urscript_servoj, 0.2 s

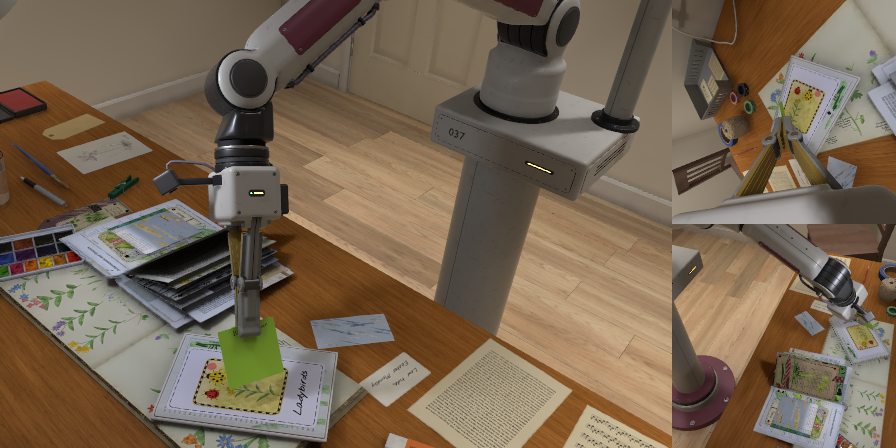R joints 5 62 55 39 49 -2, 802 60 111, 37 44 -82, -31 -77 -55, 0. Camera 1195 472 650, -66 -50 -57, -64 76 8
servoj([0.0893, 1.0839, 0.9549, 0.6724, 0.8472, -0.0402])
rq_move(255)

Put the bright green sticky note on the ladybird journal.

servoj([0.0850, 1.1506, 0.9086, 0.7161, 0.8189, -0.0433])
